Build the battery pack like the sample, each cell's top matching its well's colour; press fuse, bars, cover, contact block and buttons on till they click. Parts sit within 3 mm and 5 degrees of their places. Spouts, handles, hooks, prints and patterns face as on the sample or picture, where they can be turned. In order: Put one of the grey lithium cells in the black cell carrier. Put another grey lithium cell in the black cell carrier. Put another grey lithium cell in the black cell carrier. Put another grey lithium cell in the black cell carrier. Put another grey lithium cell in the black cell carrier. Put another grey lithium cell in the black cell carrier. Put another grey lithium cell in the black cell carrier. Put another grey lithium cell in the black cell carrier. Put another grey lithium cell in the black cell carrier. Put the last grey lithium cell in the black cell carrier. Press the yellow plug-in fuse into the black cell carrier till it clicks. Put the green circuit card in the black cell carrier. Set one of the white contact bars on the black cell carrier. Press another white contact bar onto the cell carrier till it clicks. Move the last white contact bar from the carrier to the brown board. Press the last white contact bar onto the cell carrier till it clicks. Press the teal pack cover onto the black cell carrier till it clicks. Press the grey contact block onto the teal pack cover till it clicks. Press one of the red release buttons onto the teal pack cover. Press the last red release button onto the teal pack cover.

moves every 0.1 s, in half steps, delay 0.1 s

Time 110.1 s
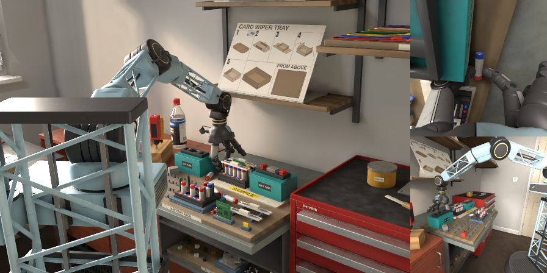C517 R514677723502600502561497579012t500481676i530624657m500517678r470622659e455552638

R500490500t500514494i500492506m500481492r500494504
R502476501t500510496i500492506m500486495r500496503
R507450499503498499500i500492505
R511430494505496498500i500492505r500504497
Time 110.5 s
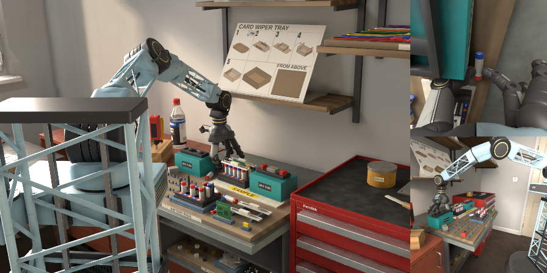C517 R514675724502600503561496579010t500482676i530613666m500516678r470608671e455551637

R507422494510490497500t500507498i500492505m500492497
R498426495513480494500t500507498i500493504m500492497e479420478
R486446492510478496500t500498502i500518487m500504503r500516487
R487476495503486497500t500500502m500502503
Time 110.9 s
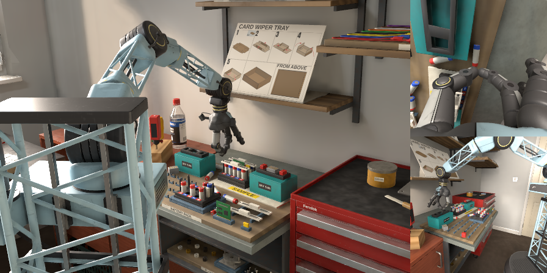C517 R516660723504599510554489584000t500488674i530604672m500507675r470608670e453535633

R496496498t500501502m500501503
Rt500503501i500507494m500498501
R500500500t500501500i500502498m500498500
Rt500507497i500497502m500490495r500501499
